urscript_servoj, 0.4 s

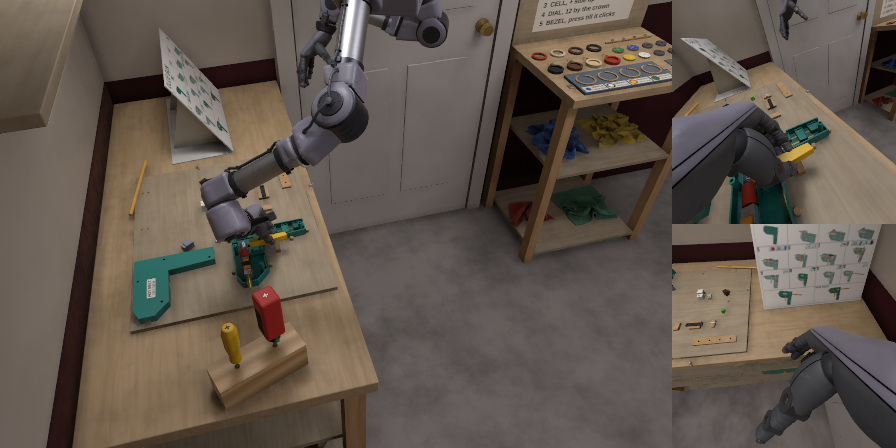R joints -29 1 136 -157 91 -165, 222 -64 1049, -37 43 -82, 92 6 -38, 96, tips 15 -12 123, 26 105 124, 5 106 125, -16 106 122, -40 102 103. L joints -18 58 70 109 -81 -90, 200 523 927, -29 -21 -93, -45 89 -7, 11, tips 15 -32 124, 22 -59 125, 5 -58 125, -12 -43 55, -28 -40 51. Torso joints 730. Base. Camera -216 1402 1846, 20 -71 -68, -97 -24 -4
servoj([-0.5039, 0.0216, 2.3799, -2.7352, 1.5846, -2.8833]) # right
rq_move(0) # right
set_thumb([0.015, -0.012, 0.123]) # right
set_index([0.026, 0.105, 0.124]) # right
set_middle([0.005, 0.106, 0.125]) # right
set_ring([-0.016, 0.106, 0.122]) # right
set_little([-0.040, 0.102, 0.103]) # right
servoj([-0.3163, 1.0093, 1.2250, 1.8999, -1.4157, -1.5792]) # left
rq_move(225) # left
set_thumb([0.015, -0.032, 0.124]) # left
set_index([0.022, -0.059, 0.125]) # left
set_middle([0.005, -0.058, 0.125]) # left
set_ring([-0.012, -0.043, 0.055]) # left
set_little([-0.028, -0.040, 0.051]) # left
set_torso([0.730])
set_base([0.000, 0.000, 0.0000])

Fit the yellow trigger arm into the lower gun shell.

servoj([-0.5034, 0.0223, 2.3791, -2.7338, 1.5846, -2.8827]) # right
servoj([-0.2847, 0.9861, 1.1972, 1.8652, -1.4472, -1.5760]) # left
rq_move(255) # left
set_thumb([0.016, -0.053, 0.116]) # left
set_index([0.022, -0.051, 0.123]) # left
set_middle([0.005, -0.048, 0.121]) # left
set_base([0.000, 0.000, 0.0001])
